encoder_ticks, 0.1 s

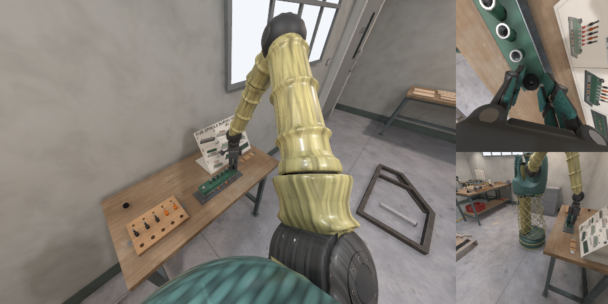R joints 135 33 -13 108 -33 -23 126, 615 -542 914, 0 0 -100, 77 -63 0, 35. Torso joints 750. Base. Camera 114 -57 1609, 57 -51 -64, -66 -75 0
3580,2423,1897,3273,1678,1789,3486,35,750,0,0,2048

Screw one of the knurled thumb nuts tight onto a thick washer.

3583,2436,1906,3273,1643,1781,3424,35,750,0,0,2048
